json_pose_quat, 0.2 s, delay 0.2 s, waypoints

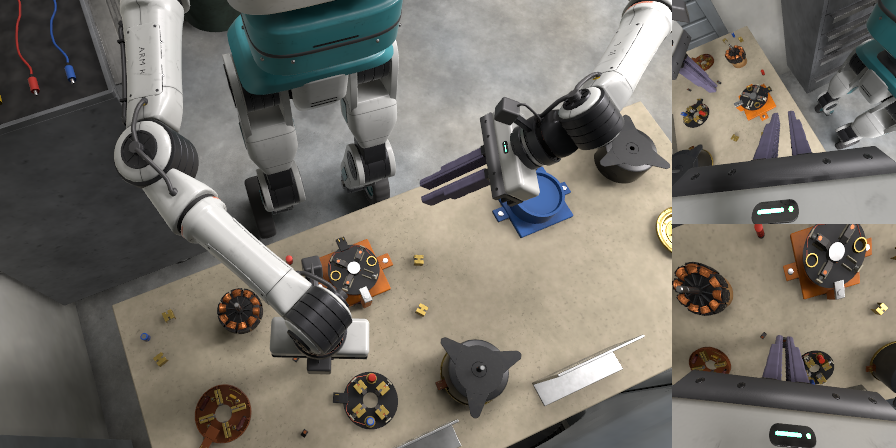R 614 -174 899, 0 0 -100, 32 95 0, 7. L 438 62 1002, -17 -62 -77, -96 27 0, 17. Base. Camera 747 -206 1788, -35 13 -93, 30 95 1
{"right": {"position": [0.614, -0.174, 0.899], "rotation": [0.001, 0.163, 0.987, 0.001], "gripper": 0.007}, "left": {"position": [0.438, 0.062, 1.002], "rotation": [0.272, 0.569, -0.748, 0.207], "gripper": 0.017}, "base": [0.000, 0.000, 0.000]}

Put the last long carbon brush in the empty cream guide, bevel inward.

{"right": {"position": [0.597, -0.155, 0.919], "rotation": [-0.001, 0.303, 0.953, 0.001], "gripper": 0.000}, "left": {"rotation": [0.270, 0.570, -0.748, 0.207]}, "base": [0.001, 0.000, 0.000]}
